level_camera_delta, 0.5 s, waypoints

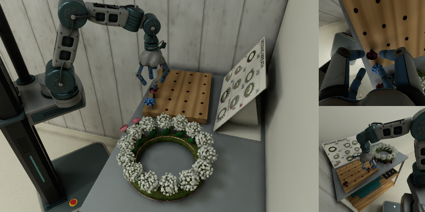R -43 663 962, 0 100 -3, 23 -3 -97, 60, tips 0 -40 158, 40 0 157, 0 39 158, -39 0 158. Base. Camera 796, -1 65 76, 100 2 0

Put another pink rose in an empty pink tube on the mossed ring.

R501510502504498501501i500500500m500500500r500500500 B500500500
